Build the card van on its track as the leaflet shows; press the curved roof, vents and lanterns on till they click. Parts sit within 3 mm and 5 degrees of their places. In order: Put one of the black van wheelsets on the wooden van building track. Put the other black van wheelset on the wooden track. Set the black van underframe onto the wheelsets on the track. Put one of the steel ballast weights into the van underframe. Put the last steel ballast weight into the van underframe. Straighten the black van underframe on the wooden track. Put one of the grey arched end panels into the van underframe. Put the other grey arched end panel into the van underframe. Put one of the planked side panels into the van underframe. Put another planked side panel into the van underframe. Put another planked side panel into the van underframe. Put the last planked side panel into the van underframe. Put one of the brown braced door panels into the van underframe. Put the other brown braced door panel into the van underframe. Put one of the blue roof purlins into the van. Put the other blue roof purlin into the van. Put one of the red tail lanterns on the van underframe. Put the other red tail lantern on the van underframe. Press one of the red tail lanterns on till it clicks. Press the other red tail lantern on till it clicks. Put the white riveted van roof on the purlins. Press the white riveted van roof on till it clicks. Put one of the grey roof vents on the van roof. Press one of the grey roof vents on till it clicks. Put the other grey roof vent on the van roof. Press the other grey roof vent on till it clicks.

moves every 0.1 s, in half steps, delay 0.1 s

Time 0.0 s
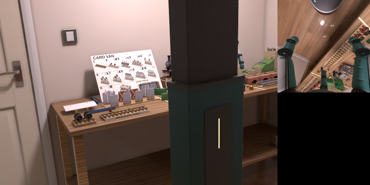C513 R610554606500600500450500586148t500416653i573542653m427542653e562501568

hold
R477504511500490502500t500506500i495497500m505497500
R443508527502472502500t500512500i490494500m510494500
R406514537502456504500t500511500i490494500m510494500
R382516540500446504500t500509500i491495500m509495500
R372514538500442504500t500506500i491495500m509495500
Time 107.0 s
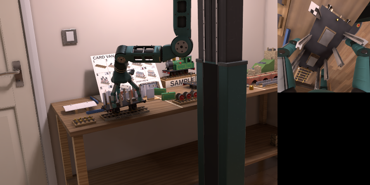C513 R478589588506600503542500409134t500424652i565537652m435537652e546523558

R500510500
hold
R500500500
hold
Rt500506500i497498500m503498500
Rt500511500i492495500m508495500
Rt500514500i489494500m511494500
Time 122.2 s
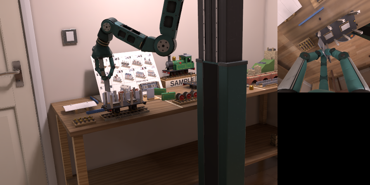C513 R458556585505600494583492445003t500492653i510506653m493504652e529521563

R498506498508498497500
hold
R500500500
hold
hold
R500504500
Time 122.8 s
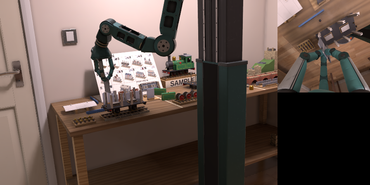C513 R458557584507600498584494445003t500492653i510506653m493504652e529521562

R500506500
R500508500
R500506500
R500504500
hold
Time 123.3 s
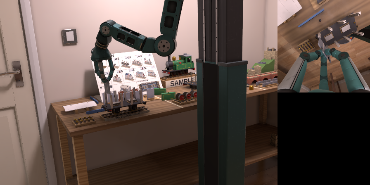C513 R458558584507600498584494445003t500492653i510506653m493504652e529521562

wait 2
R500500502498500500500
R500500506496500502500
R500502506496500502500
R500504502
R500506500
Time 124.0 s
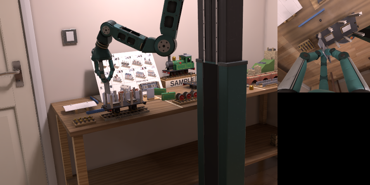C513 R458559585506600496584493446003t500492653i510506653m493504652e530521562

R500508500
R500506500
hold
hold
R502504494506502502500
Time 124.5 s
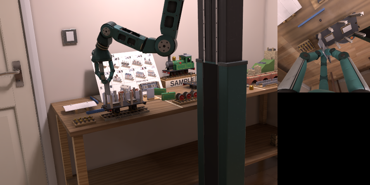C513 R457560585506600496584493446003t500492653i510506653m493504652e530521562

R503510488514502505500
R505518490512500505500i493497497m503497498
R504526494508500503500i493497497m503497498
R502534498i493497497m503497498
R498540500i493497497m503497498
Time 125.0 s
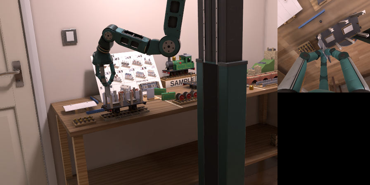C513 R458564583503600505583500445002t500492653i510506653m493504652e535522560

R498540500
R500536500
R502528500
R502520500i493497496m503497498
R500510500i493497496m503497498
